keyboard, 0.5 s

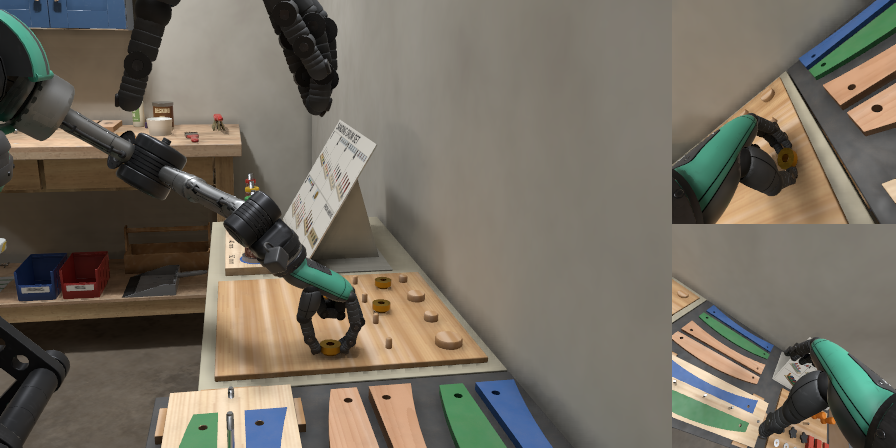R -72 31 418, 0 100 0, 99 0 12, 96, tips 15 -12 123, 21 106 124, 4 106 125, -13 107 122, -28 104 102. L -5 428 857, 1 100 1, -98 1 -22, 26, tips 16 -27 124, 24 -68 125, 6 -68 125, -9 -40 63, -21 -39 57. Base. Camera 445, 0 27 96, 100 -1 0

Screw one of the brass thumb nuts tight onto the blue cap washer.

L> a29 r38 w77 x15 thumb 1 -6 -2 index -1 2 0 middle 0 4 -1 ring -1 -1 -4 little -1 -1 -3
